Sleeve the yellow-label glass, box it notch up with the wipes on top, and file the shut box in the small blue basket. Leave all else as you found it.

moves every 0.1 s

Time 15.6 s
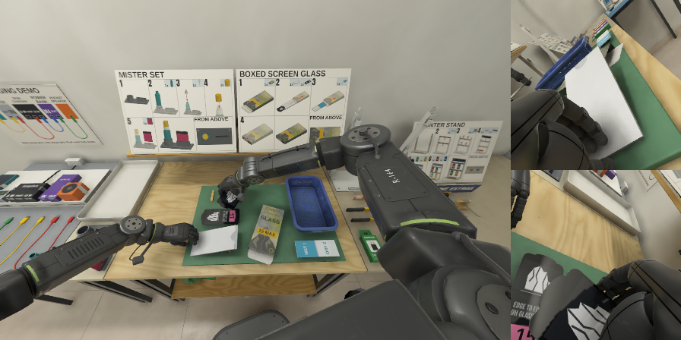C545 R475638350500600500409500541074t513496605i518583605m503581605r489582602l476578590e561561325 L440660313525597506406526478014t513474604i518448605m503447605r489446602l477445592e384585249

R519487484500472500500
R519487483499472500500
R519487483499472500500
R519489482498472499500
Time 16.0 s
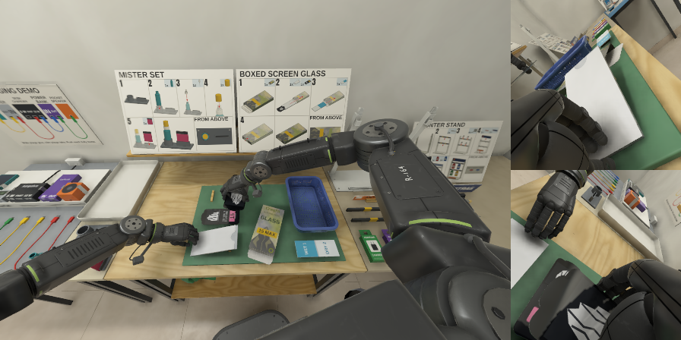C545 R480634345501600501401501513074t513496605i518583605m503581605r489582602l476578590e567557324 L440660313525597506406526478014t513474604i517448605m503447605r489446602l477445592e385585249

R519492482497472499500 Li500498501
R520495481496472497500
R520497481495472496500
R521498481495473496500e502507499
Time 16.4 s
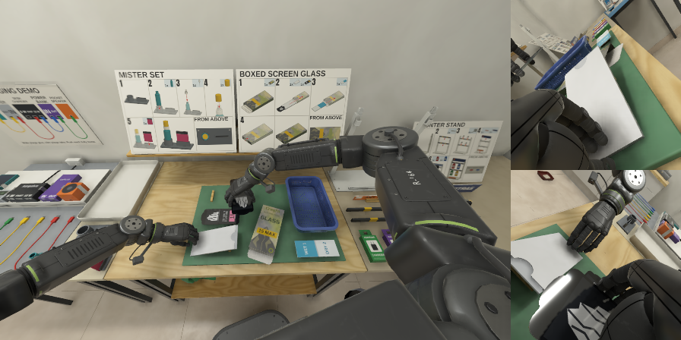C545 R487633339504600498402504480074t513496605i518583605m503581605r489582602l476578590e572560323 L440660313525597506406526478014t513474604i517448605m503447605r489446602l477445592e384585249

R521499481494473495500 Li501498501
R521500481494473495500
R520500481494473494500
R520500481494473494500
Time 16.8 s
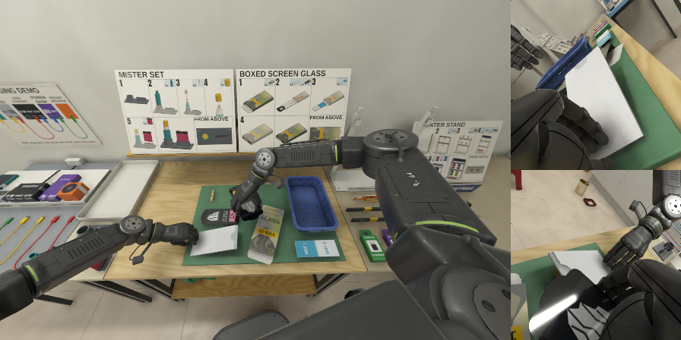C545 R494632333511599495412507453074t513496605i518583605m503581605r489582602l476578590e572562322 L439659313525597506406526478014t513474604i518448606m503447605r489446602l477445592e384585249

R520499481494473494500 Li500497500
R521500481494473494500
R521500481494473495500e491499503
R520500480494473495500
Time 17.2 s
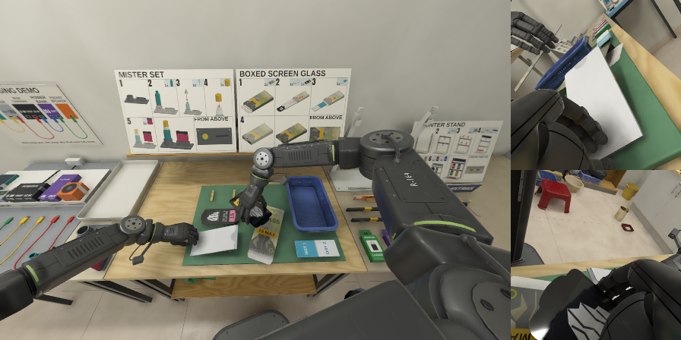C545 R500633328518598493429508430074t513496605i518583605m503581605r489582602l476578590e571562323 L440660313525597506406526478014t513474604i518448605m503447605r489446602l477445592e384585249

R520500480495473494500e489492504 Li500497501
R520500480495473494500e486488505
R521500481495473494500e483483506
R521499481494473494500e479478506 Le501500501
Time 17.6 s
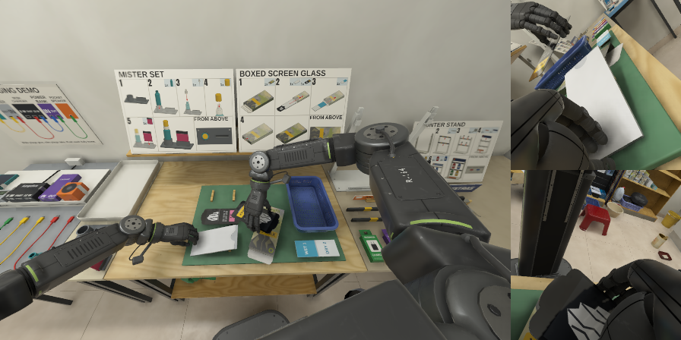C545 R506633322525597494452507412074t513496605i518583605m503581605r489582602l476578590e568559324 L440659313525597506406526478014t513474604i518447605m503447605r489446602l477445592e384585249

R521500481494473494500e479480506
R518500483494473494500e474482505
R515502485495473494500e472485505
R510503490495474494500e467490505 Li500497501
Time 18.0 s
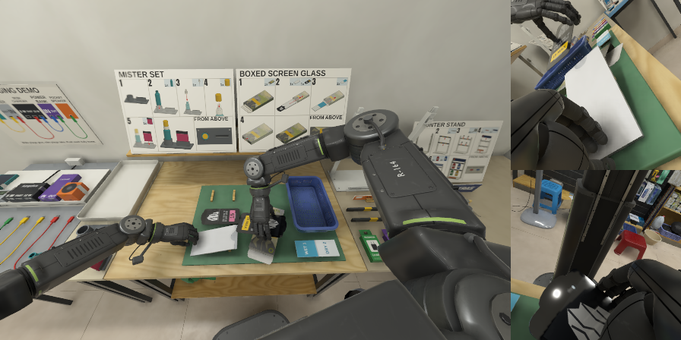C545 R511633317531595496476504403074t513496605i518583605m503581605r489582602l476578590e561553326 L439659313525597506406526478014t513474604i518447605m503447605r489446602l477445592e384585249

R506504494495475494500e466493504
R503504497496480495500e468495503
R502503498497485497500e474497502
R501502499498491498500
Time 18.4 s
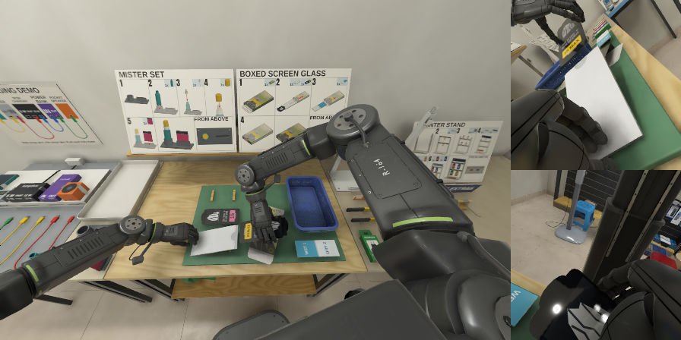C545 R513634316537593500499500400074t513496605i518583605m503581605r489582602l476578590e552551327 L440660313525597506406526478014t513474604i518447605m503447605r489446602l477445592e385585249

hold
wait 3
R501500499
hold
R500501498
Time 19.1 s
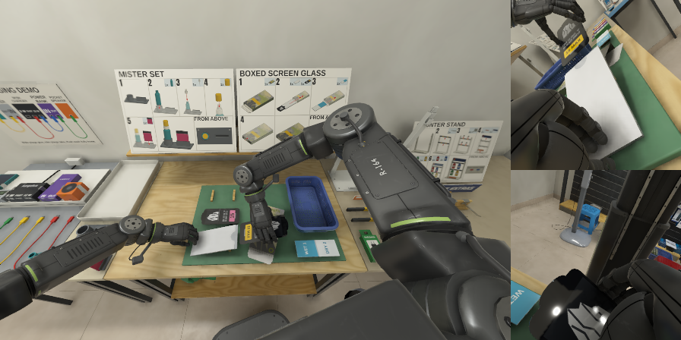C545 R513634316538593501503499400074t513496605i518583605m503581605r489582602l476578590e550551327 L440659313525597506406526478014t513474604i518447605m503447605r489446602l477445592e384585249

hold
hold
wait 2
R498502500501499500500 Li500498501
R495504500502498500500
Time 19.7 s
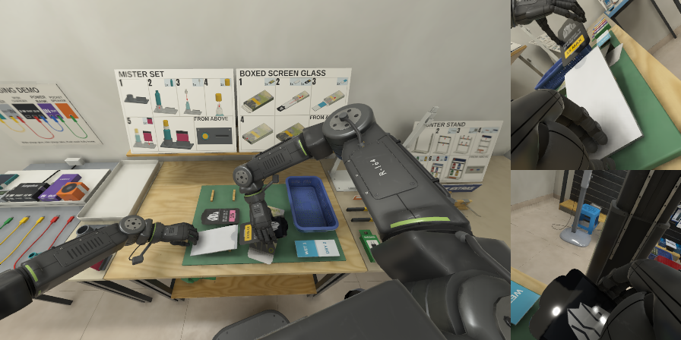C545 R513635316538593501503500400074t513496605i518583605m503581605r489582602l476578590e550551327 L440659313525597506406526478014t513474604i518447605m503447605r489446602l477445592e384584249

R492507500503497499500
R491509499503497499500
R494509499
R497508499
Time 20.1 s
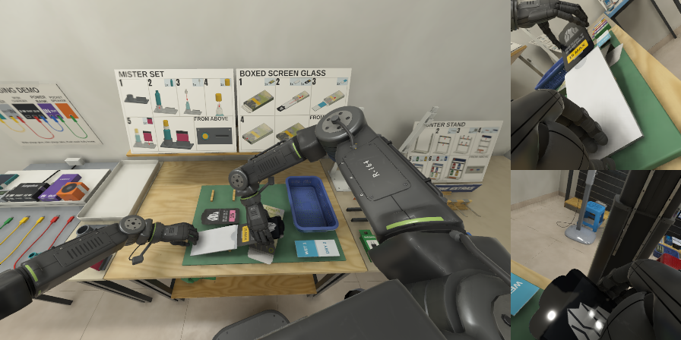C545 R510637316539592504506502400074t513496605i518583605m503581605r489582602l476578590e546552327 L440659313525597506406526478014t513474604i517448606m503447605r489446602l477445592e384584249

R500506500501499500500
R500504500 Li501497501
R498503500
R494502499
